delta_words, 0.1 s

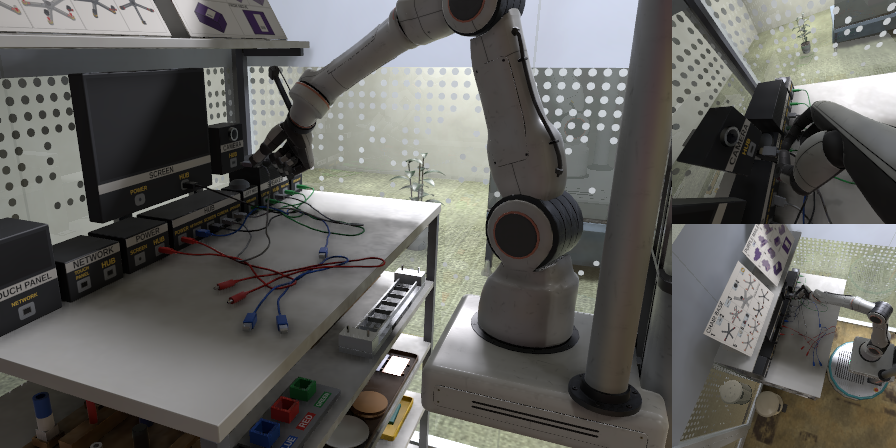R -198 274 1340, -77 63 14, 42 31 85, 0, tips 25 61 155, 27 80 157, 9 64 89, -15 61 79, -31 59 72. Base. Camera 415, 0 30 95, 100 1 0

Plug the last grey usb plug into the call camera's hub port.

R left 8 away 3 tipaway 0t501512493i502487493m500500500r500501500l501499501 B500500500
